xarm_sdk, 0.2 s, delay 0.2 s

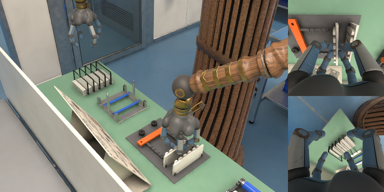R 519 -387 191, 0 0 -100, -18 98 0, 99, tips 0 -59 179, 59 0 179, 0 59 179, -59 0 179. L 445 372 63, 0 1 -100, -82 57 0, 20, tips 0 20 177, 20 -2 176, 2 -20 176, -18 2 176. Base. Camera 945 1001 928, -38 -69 -62, -87 49 0
right.set_servo_cartesian([518.7, -387.0, 191.1, 179.9, -0.1, -169.8])
right.set_gripper_position(432)
right.move_thumb(0.0, -59.4, 178.9)
right.move_index(59.4, 0.3, 178.6)
right.move_middle(-0.1, 59.5, 178.8)
right.move_ring(-59.5, 0.0, 178.9)
left.set_servo_cartesian([445.5, 372.5, 63.2, 179.8, 0.3, -124.4])
left.set_gripper_position(86)
left.move_thumb(0.0, 19.8, 177.0)
left.move_index(19.9, -1.9, 176.4)
left.move_middle(2.0, -19.6, 176.0)
left.move_ring(-18.2, 2.0, 175.6)
base.move(0.0, 0.0, 0.0)

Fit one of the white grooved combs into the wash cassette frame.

right.set_servo_cartesian([518.8, -387.1, 191.0, 179.9, 0.0, -169.8])
right.set_gripper_position(433)
right.move_thumb(0.0, -59.6, 179.0)
right.move_index(59.5, 0.3, 178.5)
right.move_middle(-0.1, 59.6, 178.8)
right.move_ring(-59.6, 0.0, 178.8)
left.set_servo_cartesian([445.6, 372.0, 68.6, 179.8, 0.3, -124.4])
left.set_gripper_position(16)
left.move_thumb(0.0, 6.0, 168.8)
left.move_index(1.0, 3.4, 164.9)
left.move_middle(-1.4, -1.0, 165.5)
left.move_ring(-1.1, -1.2, 165.8)
